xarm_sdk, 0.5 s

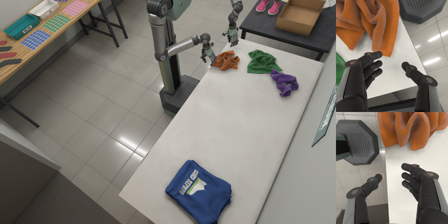R 352 -48 911, 14 1 -99, 99 5 14, 44, tips 0 -32 145, 23 30 147, 0 30 147, -23 31 146. L 414 262 885, 10 -9 -99, -80 59 -13, 45, tips 0 32 145, 23 -30 147, 0 -30 147, -23 -30 147. Base. Camera 939 -1230 2266, -39 38 -84, 83 54 -14
right.set_servo_cartesian([352.0, -48.1, 911.1, 172.0, 0.0, 92.9])
right.set_gripper_position(299)
right.move_thumb(0.0, -32.0, 144.8)
right.move_index(23.0, 29.8, 146.6)
right.move_middle(0.0, 30.1, 146.7)
right.move_ring(-23.0, 30.7, 146.3)
left.set_servo_cartesian([414.5, 261.5, 885.0, -172.7, -0.7, -126.3])
left.set_gripper_position(300)
left.move_thumb(0.0, 31.9, 144.9)
left.move_index(23.0, -30.3, 146.6)
left.move_middle(0.0, -30.3, 146.6)
left.move_ring(-23.0, -30.1, 146.6)
base.move(0.0, 0.0, 0.0)

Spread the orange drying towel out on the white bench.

right.set_servo_cartesian([335.6, -16.5, 887.5, 174.4, -0.1, 96.2])
right.set_gripper_position(303)
right.move_thumb(0.0, -32.5, 144.9)
right.move_index(23.0, 30.2, 146.7)
right.move_middle(0.0, 30.5, 146.8)
left.set_servo_cartesian([418.9, 255.8, 838.1, -174.9, -0.5, -133.8])
left.set_gripper_position(302)
left.move_thumb(0.0, 32.5, 144.7)
left.move_index(23.0, -29.4, 146.6)
left.move_middle(0.0, -29.4, 146.6)
left.move_ring(-23.0, -29.2, 146.5)
base.move(-0.1, 0.1, 0.0)
